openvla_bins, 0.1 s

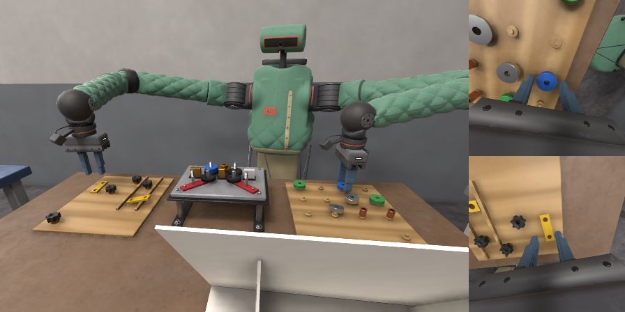R -448 47 715, 1 92 38, -100 2 0, 32. L 346 84 700, 1 92 38, 9 -38 92, 48. Camera 376, -1 -92 -38

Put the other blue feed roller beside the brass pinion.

128 128 128 128 128 128 74 128 128 128 128 128 128 111
